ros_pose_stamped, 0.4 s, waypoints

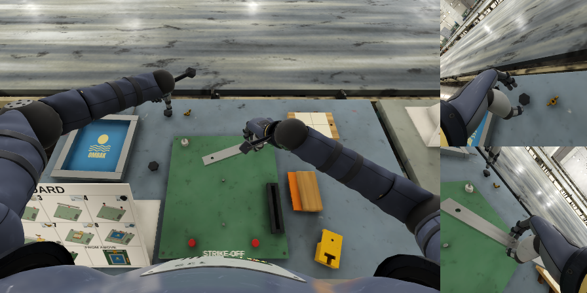R 481 -91 101, 0 1 -100, 92 39 1, 24, tips 15 28 124, 24 67 125, 6 67 125, -10 43 56, -22 42 51. L 664 228 73, 0 0 -100, -81 -58 0, 46, tips 15 -16 125, 24 -77 125, 7 -77 125, -10 -40 66, -22 -39 59. Base. Head 2 60. Camera 117 2 704, 50 2 -87, 3 -100 0
right_pose: {position: {x: 0.4808, y: -0.0910, z: 0.1010}, orientation: {x: -0.552, y: -0.833, z: -0.006, w: 0.003}}
right_gripper: {position: 0.0240}
right_thumb: {thumb_x: 0.0150, thumb_y: 0.0278, thumb_z: 0.1239}
right_index: {index_x: 0.0240, index_y: 0.0667, index_z: 0.1252}
right_middle: {middle_x: 0.0063, middle_y: 0.0669, middle_z: 0.1253}
right_ring: {ring_x: -0.0100, ring_y: 0.0426, ring_z: 0.0559}
right_little: {little_x: -0.0220, little_y: 0.0421, little_z: 0.0505}
left_pose: {position: {x: 0.6635, y: 0.2284, z: 0.0726}, orientation: {x: 0.889, y: -0.458, z: 0.000, w: 0.001}}
left_gripper: {position: 0.0458}
left_thumb: {thumb_x: 0.0151, thumb_y: -0.0165, thumb_z: 0.1246}
left_index: {index_x: 0.0240, index_y: -0.0772, index_z: 0.1250}
left_middle: {middle_x: 0.0065, middle_y: -0.0775, middle_z: 0.1252}
left_ring: {ring_x: -0.0097, ring_y: -0.0403, ring_z: 0.0661}
left_little: {little_x: -0.0216, little_y: -0.0390, little_z: 0.0593}
base: {forward: 0.0000, left: 0.0000, turn_left: 0.000}
head: {pan: 0.033, tilt: 1.046}

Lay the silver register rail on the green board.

right_pose: {position: {x: 0.5260, y: 0.0067, z: 0.1112}, orientation: {x: -0.697, y: -0.717, z: -0.008, w: 0.000}}
right_gripper: {position: 0.0093}
right_thumb: {thumb_x: 0.0172, thumb_y: 0.0568, thumb_z: 0.1128}
right_index: {index_x: 0.0213, index_y: 0.0511, index_z: 0.1198}
right_middle: {middle_x: 0.0053, middle_y: 0.0498, middle_z: 0.1183}
right_ring: {ring_x: -0.0105, ring_y: 0.0421, ring_z: 0.0564}
right_little: {little_x: -0.0216, little_y: 0.0421, little_z: 0.0504}
left_pose: {position: {x: 0.6634, y: 0.2282, z: 0.0726}, orientation: {x: 0.889, y: -0.458, z: 0.000, w: 0.002}}
left_gripper: {position: 0.0461}
left_thumb: {thumb_x: 0.0154, thumb_y: -0.0165, thumb_z: 0.1245}
left_middle: {middle_x: 0.0065, middle_y: -0.0770, middle_z: 0.1251}
left_ring: {ring_x: -0.0097, ring_y: -0.0404, ring_z: 0.0656}
left_little: {little_x: -0.0214, little_y: -0.0389, little_z: 0.0593}
head: {pan: 0.030, tilt: 1.044}
